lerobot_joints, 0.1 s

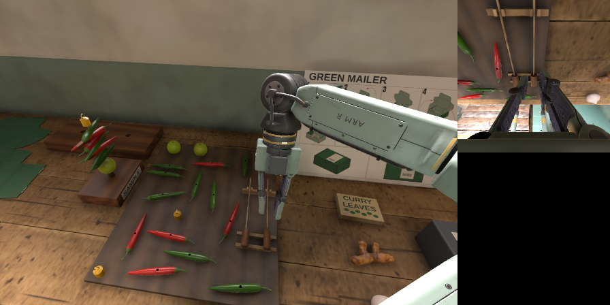R joints 67 111 -81 117 -51 101 52, 553 -34 941, -35 0 -94, 0 -100 0, 21. Torso joints 618. Base. Camera 240 12 1357, 75 11 -65, 15 -99 0
{"j1.pos": 67.3, "j2.pos": 111.2, "j3.pos": -81.1, "j4.pos": 117.2, "j5.pos": -51.3, "j6.pos": 100.5, "j7.pos": 52.2, "grip.pos": 18, "t1.pos": 618.0, "forward.pos": 0.0, "left.pos": 0.0, "turn_left.pos": 0.0}

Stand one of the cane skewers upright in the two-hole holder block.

{"j1.pos": 67.3, "j2.pos": 110.8, "j3.pos": -81.6, "j4.pos": 117.7, "j5.pos": -52.1, "j6.pos": 99.9, "j7.pos": 52.1, "grip.pos": 18, "t1.pos": 618.0, "forward.pos": 0.0, "left.pos": 0.0, "turn_left.pos": 0.0}
